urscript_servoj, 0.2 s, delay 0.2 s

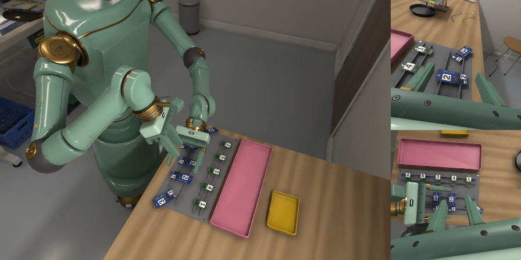R joints 69 54 -31 119 111 -129 -111, 545 -301 184, 48 6 -88, 33 -93 12, 34. L joints 71 -11 -69 59 -111 44 -47, 541 -272 50, 11 -88 -46, -99 -12 0, 81. Torso joints 219. Camera 785 -662 732, -30 60 -74, 89 45 0
servoj([1.1976, 0.9442, -0.5386, 2.0771, 1.9381, -2.2579, -1.9286]) # right
rq_move(177) # right
servoj([1.2430, -0.1867, -1.1997, 1.0360, -1.9442, 0.7617, -0.8180]) # left
rq_move(67) # left
set_torso([0.219])

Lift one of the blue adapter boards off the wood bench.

servoj([1.2220, -0.1999, -1.2007, 0.9931, -1.9301, 0.7375, -0.8587]) # left
